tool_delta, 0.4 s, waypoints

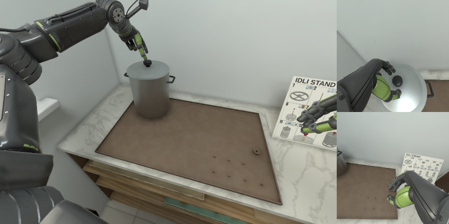R 314 238 215, -35 91 22, 55 1 83, 14, tips 15 32 124, 24 61 125, 6 62 126, -10 40 66, -21 39 60. L -107 242 641, 37 93 6, 15 0 -99, 53, tips 15 -13 124, 24 -80 125, 6 -81 126, -10 -41 66, -21 -39 60. Base. Camera 1440, 0 68 73, 100 0 0

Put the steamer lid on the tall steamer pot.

R501499500500500500501t500500500i500500500m499500500r500501500l500500500 L480589474500500500501i500500500r500500500l499500500 B500500500
